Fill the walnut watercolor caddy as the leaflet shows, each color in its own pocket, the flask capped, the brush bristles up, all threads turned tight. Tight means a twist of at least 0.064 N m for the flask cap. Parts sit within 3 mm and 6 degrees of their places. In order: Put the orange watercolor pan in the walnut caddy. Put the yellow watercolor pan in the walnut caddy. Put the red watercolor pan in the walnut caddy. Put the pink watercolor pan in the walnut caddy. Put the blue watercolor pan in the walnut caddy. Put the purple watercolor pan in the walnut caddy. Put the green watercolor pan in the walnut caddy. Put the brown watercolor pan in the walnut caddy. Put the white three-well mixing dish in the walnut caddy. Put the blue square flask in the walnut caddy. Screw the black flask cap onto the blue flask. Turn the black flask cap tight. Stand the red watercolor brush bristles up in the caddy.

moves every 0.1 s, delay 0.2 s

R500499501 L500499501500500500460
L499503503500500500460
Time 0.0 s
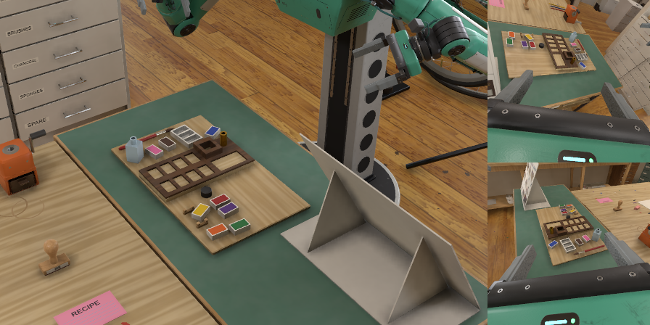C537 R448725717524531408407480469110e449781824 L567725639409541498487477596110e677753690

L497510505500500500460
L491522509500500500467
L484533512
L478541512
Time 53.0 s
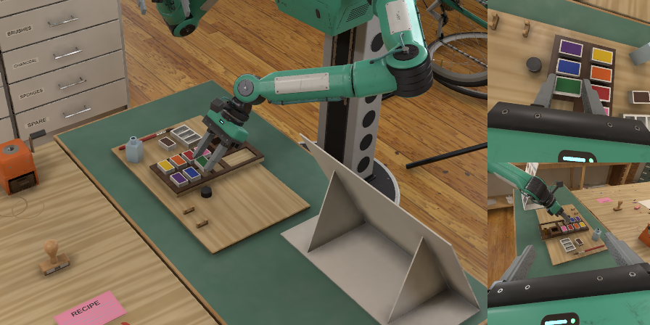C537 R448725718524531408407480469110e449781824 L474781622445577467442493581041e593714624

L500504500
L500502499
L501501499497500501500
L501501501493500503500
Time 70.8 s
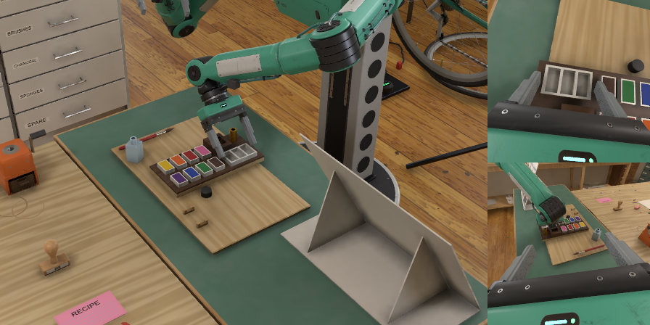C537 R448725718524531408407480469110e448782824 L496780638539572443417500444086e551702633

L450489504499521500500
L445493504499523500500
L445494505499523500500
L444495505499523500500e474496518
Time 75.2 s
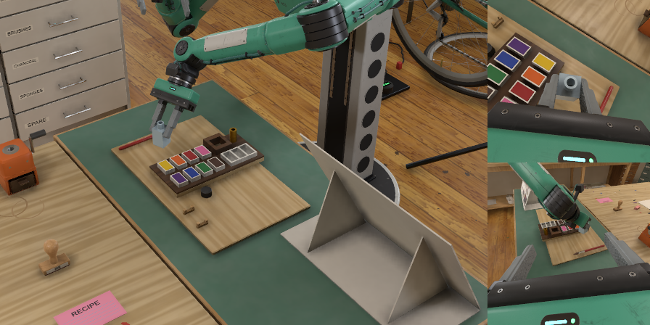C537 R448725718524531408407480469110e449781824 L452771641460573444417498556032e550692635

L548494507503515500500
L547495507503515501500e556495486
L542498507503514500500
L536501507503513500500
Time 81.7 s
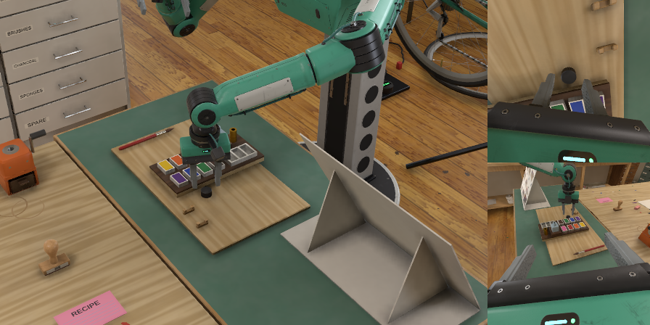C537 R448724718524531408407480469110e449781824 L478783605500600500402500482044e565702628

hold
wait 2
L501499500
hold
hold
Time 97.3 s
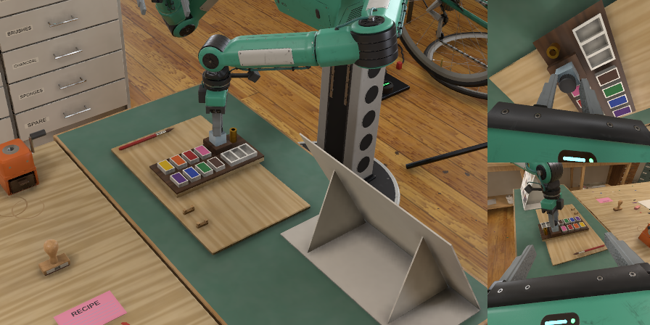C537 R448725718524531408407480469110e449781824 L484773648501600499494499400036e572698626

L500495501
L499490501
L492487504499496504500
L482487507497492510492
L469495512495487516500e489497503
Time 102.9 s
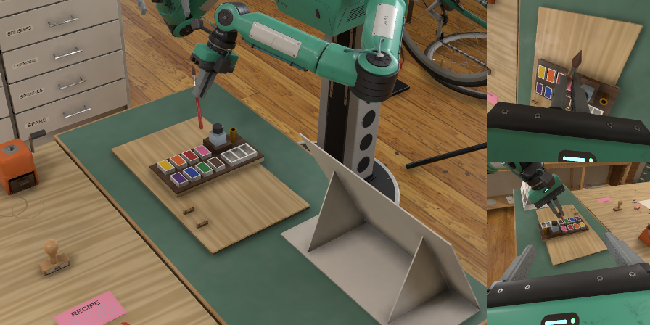C537 R448725718524531408407480469110e449781824 L474752658460590483564540566009e578720626

L525493497521472507500e532505498
L525499497521472507500
L524504498520474507500
L520509498518477506500
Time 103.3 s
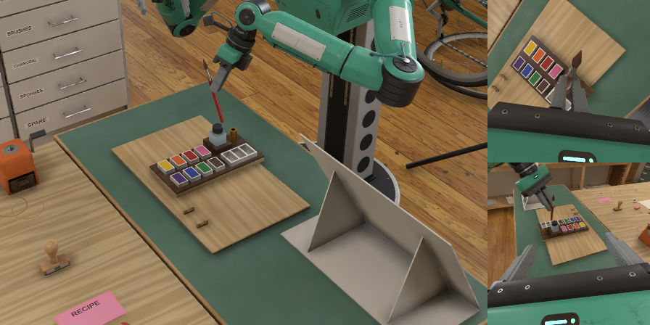C537 R448725718524531408407480469110e449781824 L485749656456590494527520594009e592722624

L515512499515481505500
L508511500509489502500
L503509501503496501500
hold
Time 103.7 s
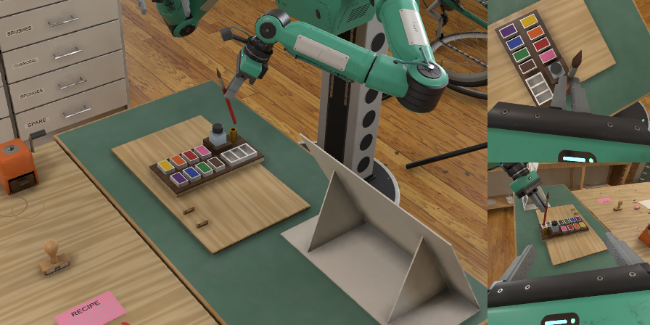C537 R448724718524531408407480469110e449781824 L491753655451587500500500600009e603726625

L501501501
L501499501500500500500
L501499501
hold
hold
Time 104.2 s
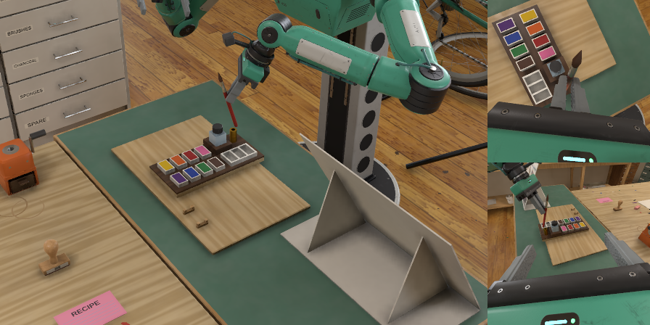C537 R448725718524531408407480469110e449781824 L491755656451587500500500600009e604727626

L500499501
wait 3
L499500501
L498502501
L497503500500500501500
L498504500
L498503501
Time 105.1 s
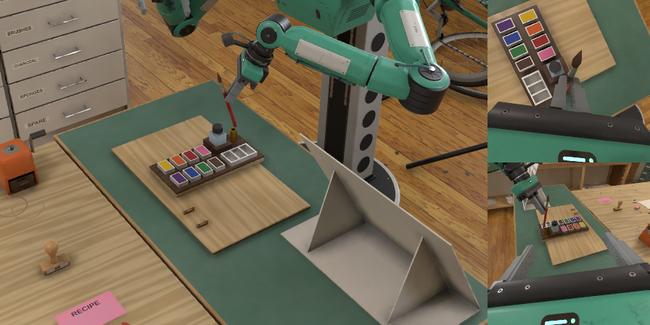C537 R448725718524531408407480469110e449781824 L490756656451587500500500600009e603727626

L498502501499500502500
L499501501499500503500
L501501501500500504500
L503500501500500506500
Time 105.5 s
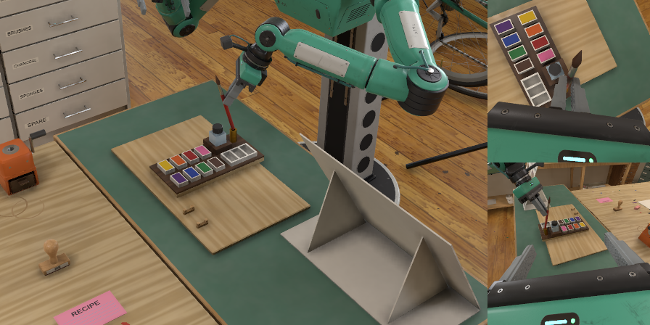C537 R448725718524531408407480469110e449781824 L489757655449586499500500600009e604728626

L505500501500500507500
L505500501500500507500
L505500500500500506500
L505500501500500506500
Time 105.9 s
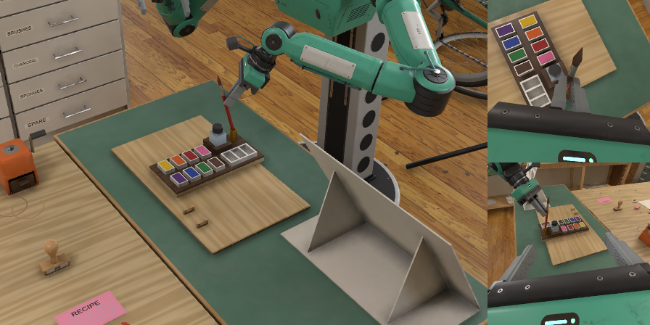C537 R448725718524531408407480469110e449781824 L490758656442581500499500600009e610729627

L505500501500500506500
L505500501500500505500
L505501501500500505500
L505501501499500505500
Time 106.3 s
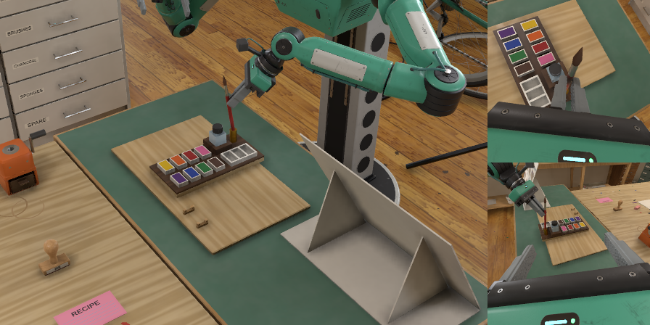C537 R448725718524531408407480469110e449781824 L492758655435576500499500600009e616730628

L504502501499500504500
L504503501500500504500
L503504502
L502504501
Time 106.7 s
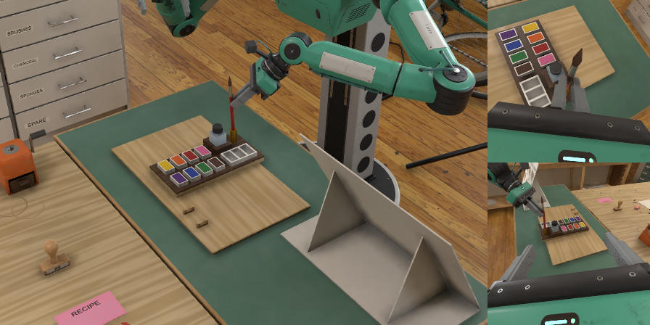C537 R448724718524531408407480469110e449781824 L494759655431572499499500600009e621730629

L501505501
L501506501
L500505501
L500505501
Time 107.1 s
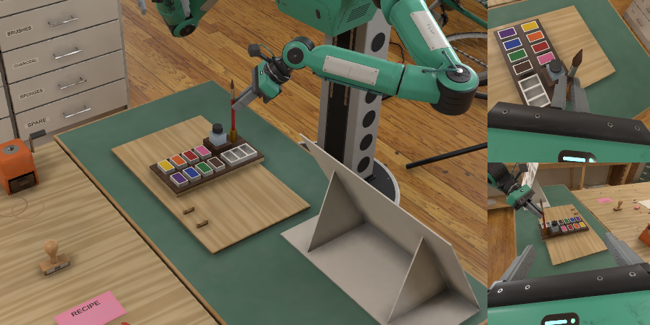C537 R448725718524531408407480469110e449781824 L494761656429571500499500600009e622731630

L500505501
L501505501
L501505501500500501513
hold
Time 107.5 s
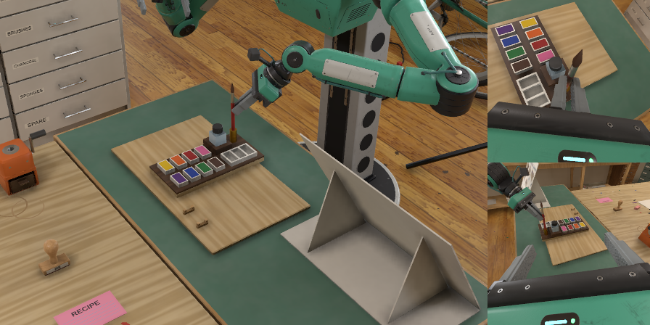C537 R448725718524531408407480469110e449781824 L494764656430571500499500600009e622732630

L500501501
hold
hold
hold
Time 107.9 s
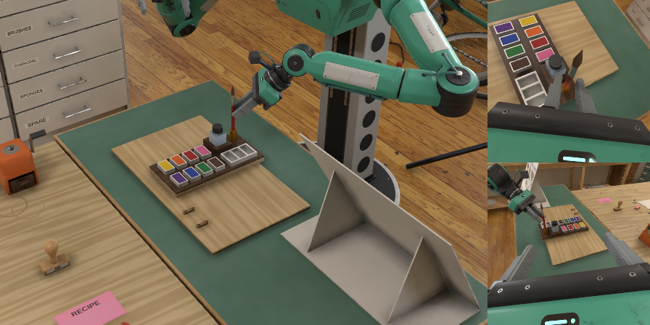C537 R448724718524531408407480469110e449781824 L494765656429570500499500600022e623732631

hold
hold
hold
hold
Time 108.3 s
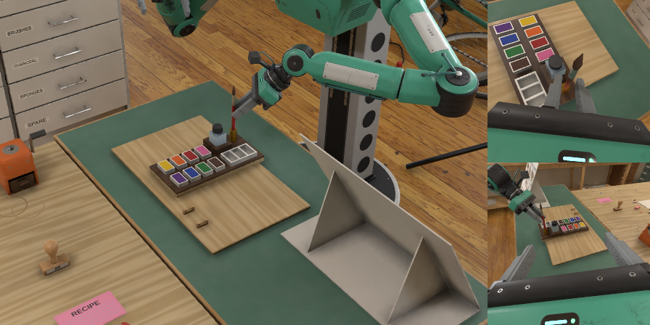C537 R448725718524531408407480469110e449781824 L494765656429570500499500600022e623732630

hold
hold
L505495501
L512489500
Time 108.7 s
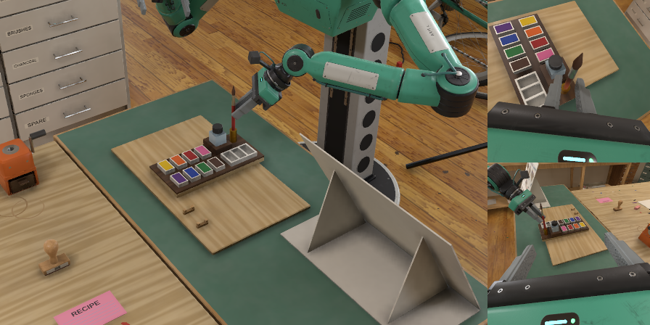C537 R448725718524531408407480469110e449781824 L494765656429570500499500600022e623732630

L523480498500497500500e520481503
L532473495500494499540e529474505
L540468491500492499540
L543467486500490500540
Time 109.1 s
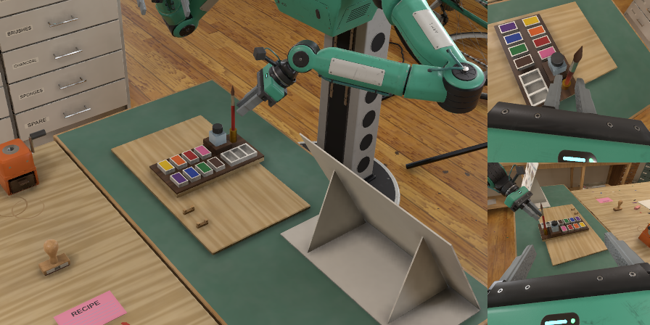C537 R448725717524531408407480469110e449781824 L501760655429570498496500600022e631725632

L541471484500488500538
L535477485500488499500
L525484489500491499500
L516489493500494500500
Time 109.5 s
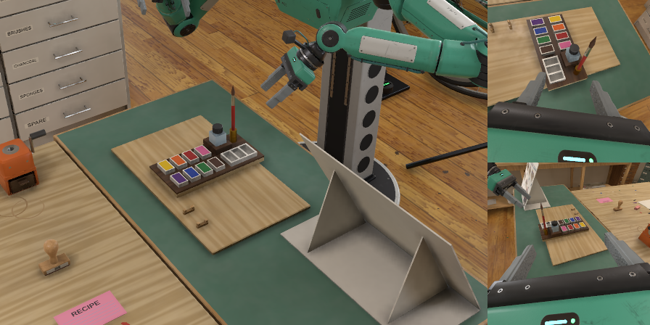C537 R448724718524531408407480469110e449781824 L518747648431571487481500598080e648712638

L508494497500497500500
L503497499
hold
hold
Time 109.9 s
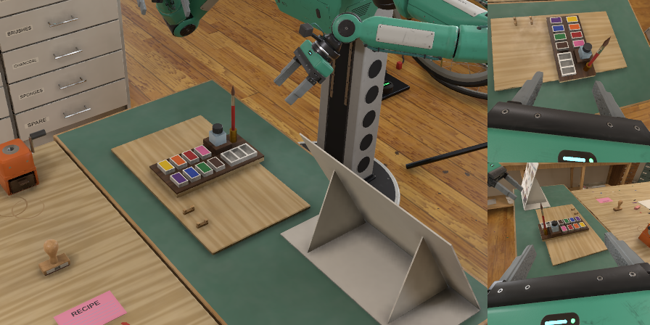C537 R448724718524531408407480469110e449781824 L523744645432571482474500596080e653709641

hold
hold
hold
hold
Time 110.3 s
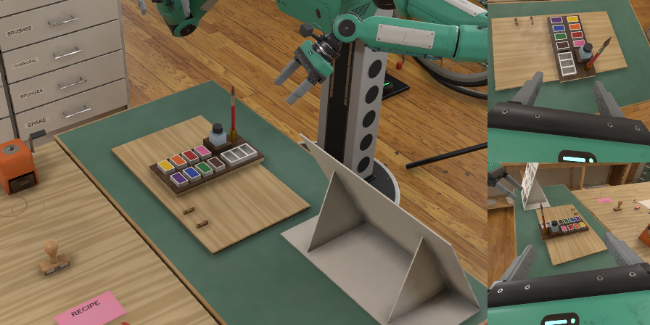C537 R448725717524531408407480469110e449781824 L523744645432571482474500596080e653709641

hold
hold
hold
hold
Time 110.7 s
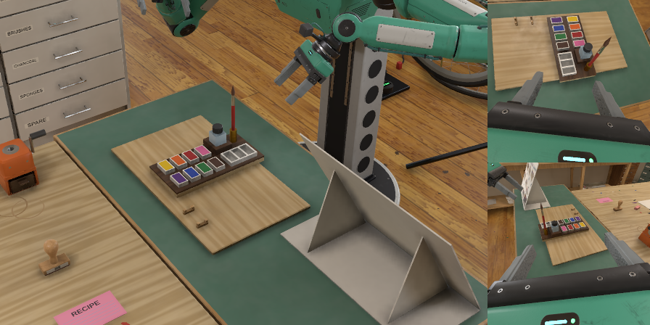C537 R448724717524531408407480469110e449781824 L523744645432571482474500596080e652709641

done
